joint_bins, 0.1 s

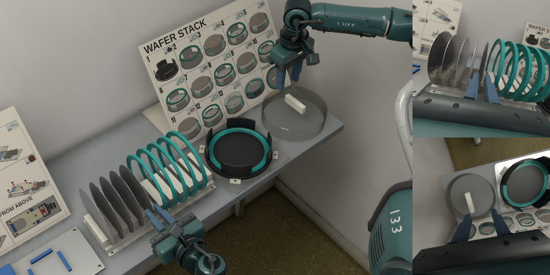R joints 100 51 -97 79 -84 91 -139, 535 -333 1041, 1 1 -100, 24 97 1, 44. L joints 56 49 -88 108 -33 -48 -76, 579 152 971, 96 -25 -13, -25 -97 0, 13. Torso joints 430. Base. Camera 83 564 1920, 42 -52 -74, -79 -61 -2

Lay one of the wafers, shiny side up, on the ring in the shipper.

128 128 128 128 128 128 128 102 128 128 128 128 128 128 128 0 128 128 128 128
